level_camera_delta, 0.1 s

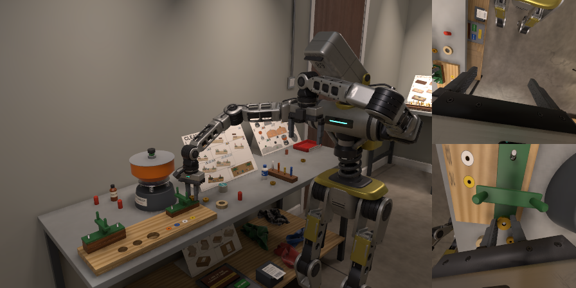R -125 696 1385, 0 100 0, -88 0 48, 27. L 316 380 1211, 0 100 0, 67 0 -75, 110. Base. Camera 773, -1 31 95, 100 3 0

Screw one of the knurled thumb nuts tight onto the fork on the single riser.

R500500503500500499512 L500500500 B500500500
